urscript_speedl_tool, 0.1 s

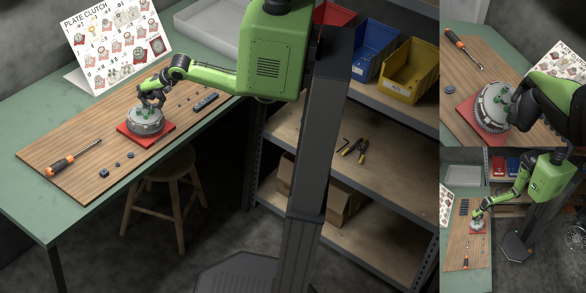R -185 1350 1612, 0 100 0, -90 0 43, 1, tips 18 34 106, 19 56 109, 6 44 67, -10 41 60. Base. Camera 2317, 3 69 73, 100 -4 0

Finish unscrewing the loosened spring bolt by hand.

speedl(in_tool([0.000, 0.000, 0.000, 0.00, 0.00, 0.00]), a=5)
rq_move(255)
set_thumb([-0.002, -0.011, 0.011])
set_index([-0.005, 0.017, 0.010])
set_middle([0.000, 0.000, 0.000])
set_ring([0.000, 0.000, 0.000])
set_base([0.000, 0.000, 0.00])
